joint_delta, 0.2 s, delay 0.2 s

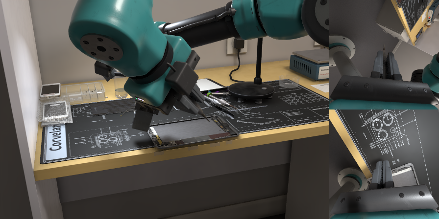R joints -20 85 31 -10 57 -36, 848 90 40, 16 26 -95, 86 -51 1, 2. L joints -1 32 108 40 37 -19, 570 151 193, 16 -68 -72, 16 -70 70, 10. Camera 123 465 393, 80 -48 -37, -53 -85 -4

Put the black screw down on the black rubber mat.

R492509507458435681503 L500500500500500500490
